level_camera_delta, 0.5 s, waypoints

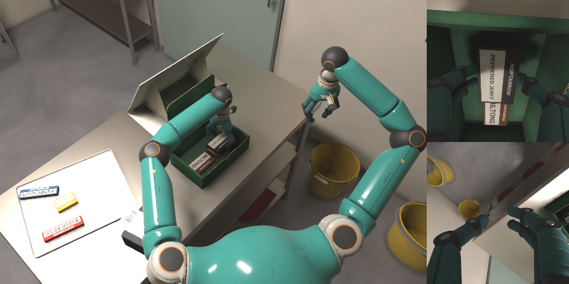R 343 902 808, 3 100 1, -99 3 -15, 28, tips 0 -23 146, 12 22 147, -12 22 147. L 28 1109 865, 1 100 1, 73 0 -68, 54, tips 0 36 145, 12 -36 147, -12 -36 147. Base. Camera 1158, 0 79 61, 100 0 0

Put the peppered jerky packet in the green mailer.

R500500500500500500501t500500500i500500500m500500500 L500512500500500500501t500502500i500498500m500498500 B500500500
